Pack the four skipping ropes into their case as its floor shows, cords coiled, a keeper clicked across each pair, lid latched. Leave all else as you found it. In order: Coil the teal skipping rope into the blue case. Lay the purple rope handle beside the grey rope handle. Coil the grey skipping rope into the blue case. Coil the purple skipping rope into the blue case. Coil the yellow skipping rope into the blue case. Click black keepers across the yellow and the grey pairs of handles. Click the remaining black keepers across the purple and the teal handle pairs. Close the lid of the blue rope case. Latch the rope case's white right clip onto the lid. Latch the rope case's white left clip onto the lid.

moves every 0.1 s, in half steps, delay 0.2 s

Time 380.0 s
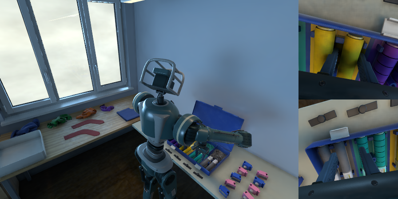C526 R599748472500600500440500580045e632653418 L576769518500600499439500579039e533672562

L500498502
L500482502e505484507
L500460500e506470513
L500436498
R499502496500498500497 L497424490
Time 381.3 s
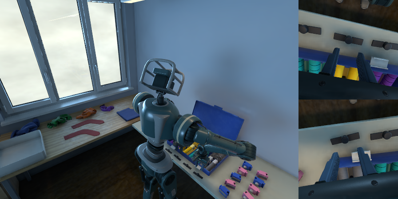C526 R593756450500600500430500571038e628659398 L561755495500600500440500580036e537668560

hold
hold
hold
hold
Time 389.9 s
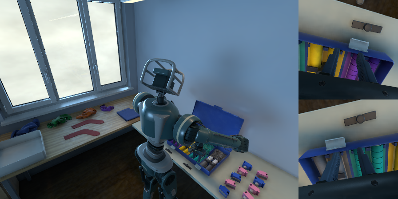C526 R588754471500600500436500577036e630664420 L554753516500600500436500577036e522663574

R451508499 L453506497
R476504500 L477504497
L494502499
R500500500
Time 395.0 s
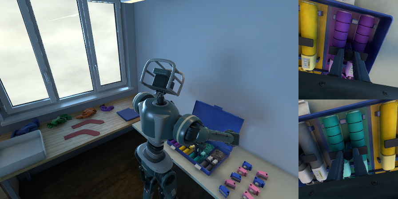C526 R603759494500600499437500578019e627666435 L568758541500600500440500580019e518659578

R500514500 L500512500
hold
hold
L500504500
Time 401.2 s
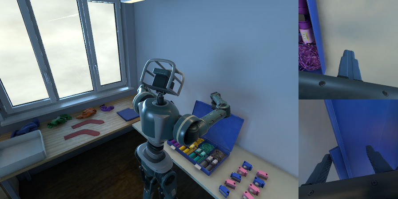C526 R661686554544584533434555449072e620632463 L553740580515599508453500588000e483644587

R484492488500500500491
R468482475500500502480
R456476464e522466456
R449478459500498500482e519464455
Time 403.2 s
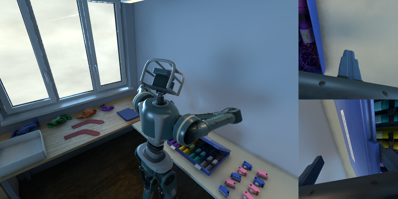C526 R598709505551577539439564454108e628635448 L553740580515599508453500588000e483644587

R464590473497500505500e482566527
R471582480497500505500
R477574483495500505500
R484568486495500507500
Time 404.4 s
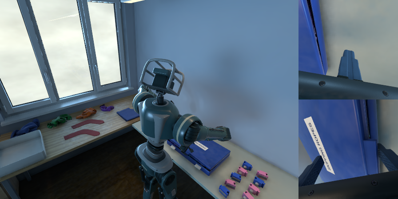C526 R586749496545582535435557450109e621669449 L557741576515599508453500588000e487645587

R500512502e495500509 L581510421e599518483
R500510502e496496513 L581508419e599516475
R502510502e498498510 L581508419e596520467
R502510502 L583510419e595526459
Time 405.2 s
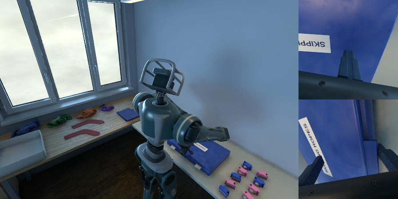C526 R586755495545582535435557450108e620671450 L593745540515599508453500588000e527654574

R487504455503500493500 L579508423e576518426
R491502441505500493500 L572510428e565518425
R514500431507500491500 L553514449
R535500422507500491500 L532518469
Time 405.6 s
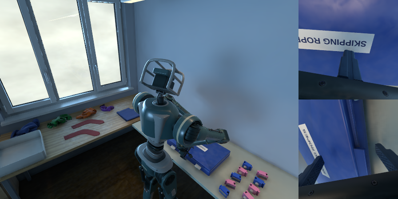C526 R584755487548579538437561452108e619674447 L608747526514599508453500588000e543659558

R548500420509500491500 L514522488
R551500423509500491500e524492421 L503526495
R543500437505500491500e517498416 L500528500
R529500453503500493500e509502426 L500524500
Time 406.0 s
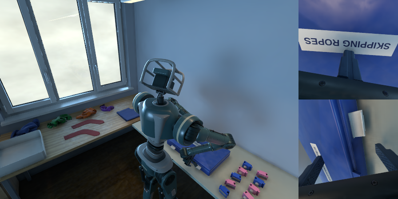C526 R594755468554573543442569456108e624673433 L612752521514599508453500588000e546664552

R514500476e504502457 L500518500
hold
L500518500500502500500
hold
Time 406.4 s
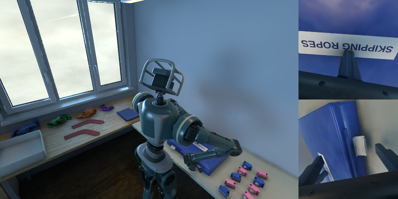C526 R596755464556571544444571457108e626674423 L612753521515599508453500588000e547665551

R502500502
L500518500500500500500
R505500503
R505502503
R504502501
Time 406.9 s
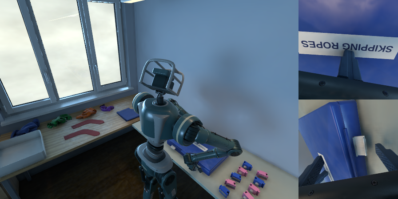C526 R596755464556571543444571457108e626673423 L612753521515599508454499589000e547665551

hold
hold
R510512511e497506490 L494522499
R517524522e491514483 L489528496
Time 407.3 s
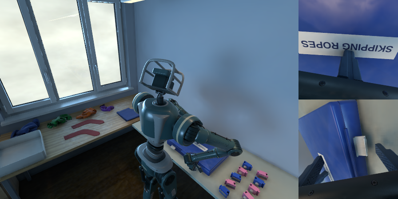C526 R597755464556571543444571457108e626673423 L612753521515599508454499589000e547665551

R522522523e492514477 L485532494
R521514519e494510475 L482538491
R521508517e497504480 L478542487
R519502515e500500486 L476546486
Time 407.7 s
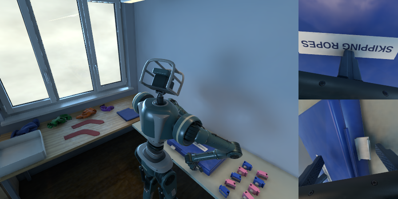C526 R601759468556571543444571457108e625676418 L612753521517598509453500589000e546664552

R511494508e500498486
R507484503e499498480 L473548484
R504474501e498498472
R505466503e497498466
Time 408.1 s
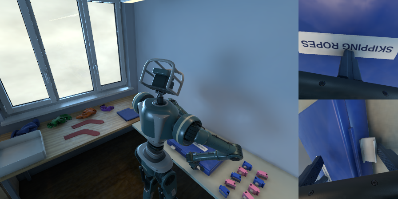C526 R602759469555572543443570456110e624676415 L612753521518598510453500588000e546664552

R509462507e497496464
R514464510e497496468 L473548484
R511476506e496498474
R514482510e500496484
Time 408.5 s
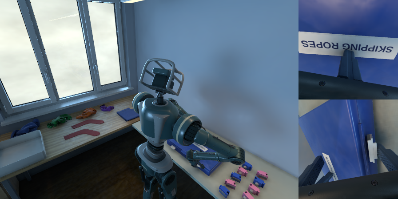C526 R603752470556571543444570457108e624675407 L612753521519598510453500588000e546664552

R518486513e500496488
R525486518e500494490
R530484522503502495500
R532482523
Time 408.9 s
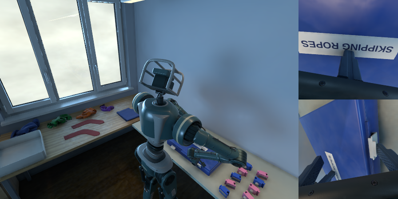C526 R603750471554573542442568455110e624674404 L612753521519598511453499588000e546664552

R532482525
hold
hold
R516490512505500493500
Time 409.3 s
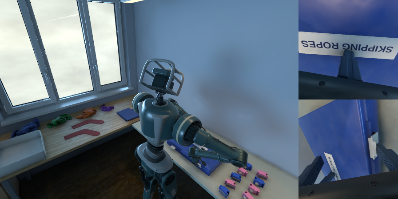C526 R604750471552575540440566454110e624674404 L612753521519598511453499588000e546664552

R502498502502500498500
R488500490
R471502484505500493500
R451508495507496493500
R440510519505492493500e482546539
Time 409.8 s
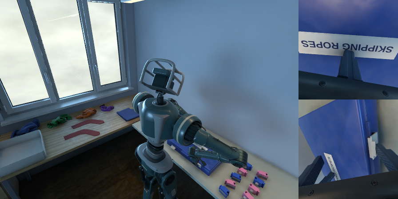C526 R602750469553575541441567455108e623676403 L612753521519598510453500588000e546664552

R439508548503490495500e481548564
R458504545502492498500
R485502521
hold
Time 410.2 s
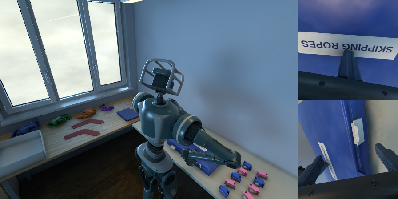C526 R589751475553570547446571454108e619685413 L612753521519598510453500588000e546664552

hold
hold
R497496517495490507500
R491490532488480512500
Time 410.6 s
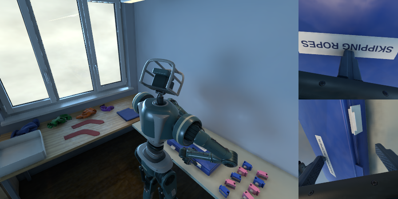C526 R589751476553570547447571454108e618685413 L612753521519598510453500588000e546664552

R488486540484476513500
R484486543482474515500
R481486547482472515500
R475488550486476512500e514472552
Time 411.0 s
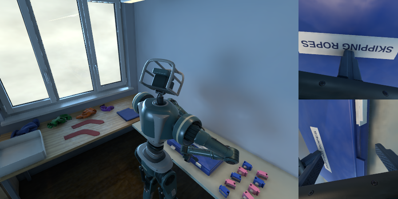C526 R586749483541578547449562440108e622680418 L612753521519598510453500588000e546664552

R461492565491486507500e495496576
R447494579e476520591
R437498589e458534597
R435502589e448534595
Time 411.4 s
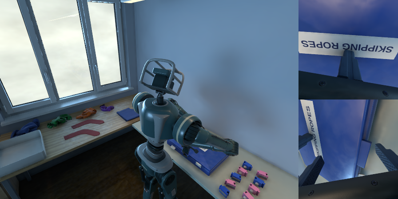C526 R579746495528585544454553428108e621678433 L612753521519598510453499588000e546664552

R439510576506506497500e440538582
R445518563511512492500e431542565
R449528552516518487500e421548553
R452532544520524485500e412550546
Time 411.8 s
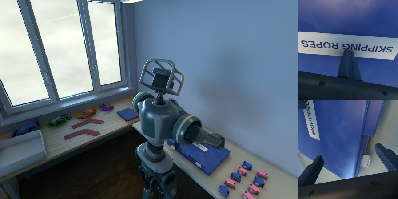C526 R565748513531583545453555431108e608687451 L612753521519598510453500588000e546664552

R460530532520522487500
R469524525515516490500
R484514515507508495500
hold
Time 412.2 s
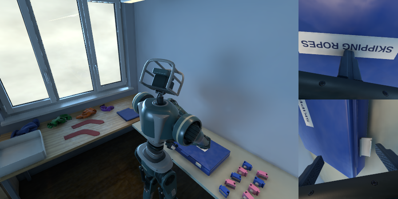C526 R554754522548572550450569448108e591696459 L612753521519598510453500588000e546664552

hold
hold
R502502500500500500500
R504504501
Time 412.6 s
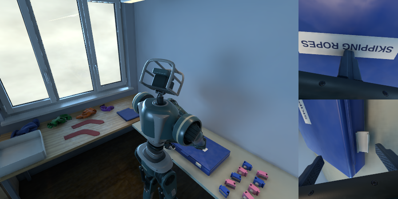C526 R554755522549571550450570449108e590696459 L612753521519598510453500588000e546664552

R509516507
R518526511
R520524513
R521514515502500500500
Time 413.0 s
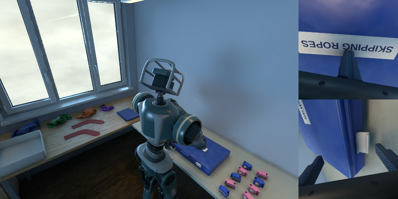C526 R555758524549571550450570449108e589697459 L612753521519598510453500588000e546664552

R521506515
R518502513
R511494506
R507484503
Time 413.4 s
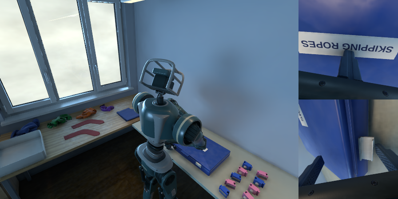C526 R558760526550570551450571450109e590696459 L612753521519598510453500588000e546664552

R504474501
R507466503e511486508
R513464508e514482510
R516466510
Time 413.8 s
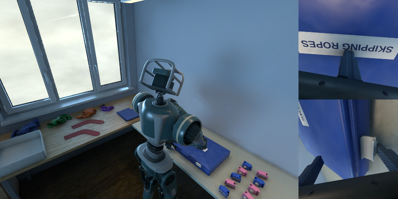C526 R557757525548572550449570449110e592695459 L612753521519598510453500588000e546664552

R511478508
R514484510
R521486515
R525486518
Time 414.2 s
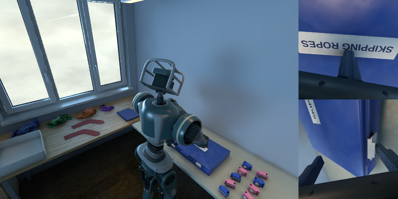C526 R559751527549571550450570449110e594693460 L612753521519598510453500588000e546664552

R532484521
R536484525
R534484525
hold
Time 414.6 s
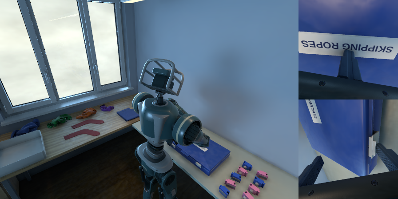C526 R560750527546574548447567447110e595692460 L612753521519598510453500588000e546664552

hold
R518490511505500493500
R502498502502500498500 L476544486
R488494490505500493500 L487524492499500504500
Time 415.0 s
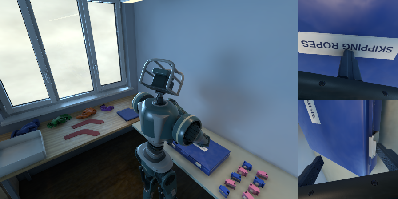C526 R560750527545575548447566447110e596692460 L612753521519598510453500588000e546664552

R480486475506498489500 L498502498500500500500
R493476457499496496500e519494491 L500480500500500500500
R518466445492492503500 L499460504500500500511
R537458440487490510500 L490454516
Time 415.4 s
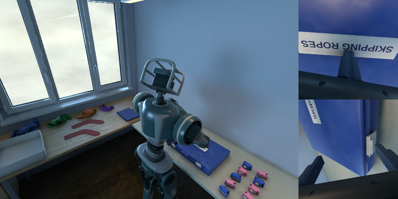C526 R558748524548573550449569448108e596693459 L612752521519598511453499588000e546663553

R545454438484490513500 L478462528498500500522e483466537
R549452440484492513500 L468468539
R546454442484492513500 L462474544500500500521
R537464452487492510500 L461476547
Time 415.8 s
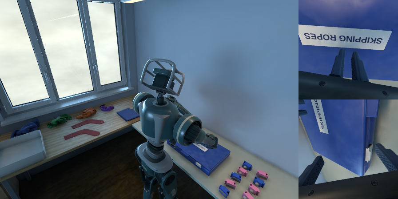C526 R566738511539580545448559439108e612685448 L609743525519598511453500588024e542656561

R527476465491494507500 L459476549500500500521
R516488483 L459476549
L461476547500500502521e455472539
L461478547e457472535
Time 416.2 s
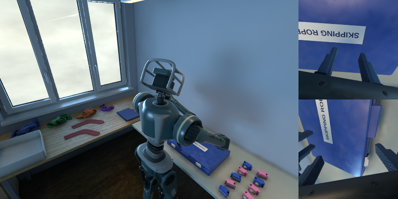C526 R573731501530586540447551432108e620679440 L600737536520597511453500588053e532652571

R500502500 L459478549500500500521e455472533
L459478549e450476532
L461476547500500500521
L459476547
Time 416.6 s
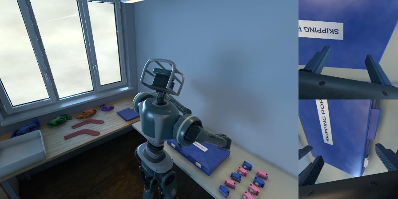C526 R573731501531586540447550432108e620679440 L591732546519597511453500589083e522646578

L461476547500500502517
L466480542
L473484533
L484492517
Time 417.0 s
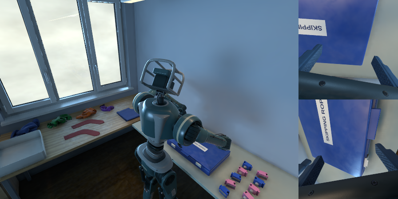C526 R573731501531586540447551432108e620679440 L583727556519598511454499589110e511642583

L495498507
hold
hold
hold
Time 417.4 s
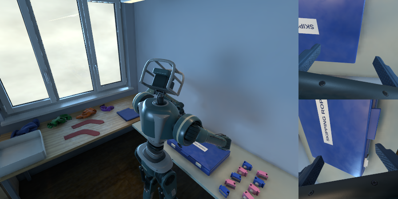C526 R573731501531586540447550432108e620679440 L580725559519598511454499589110e508641584

hold
hold
R498500498
hold
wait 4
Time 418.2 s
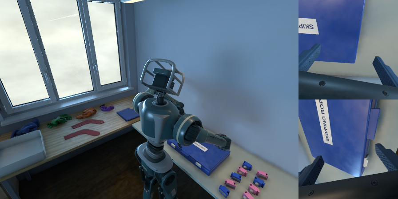C526 R573731501531586540447551432108e619679440 L580725559519598511453499589110e508641584

hold
hold
hold
hold
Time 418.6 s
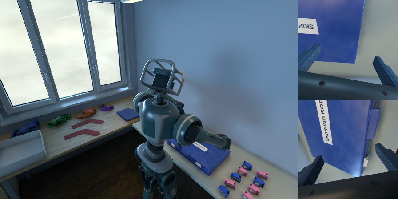C526 R573731501531586540447550432108e619679440 L580725559519598511454499589110e508641584

hold
hold
hold
hold
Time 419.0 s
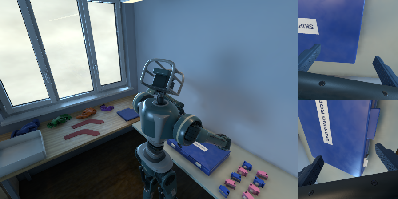C526 R573731501531586540447550432108e619679440 L580725559519598511454499589110e508641584

done
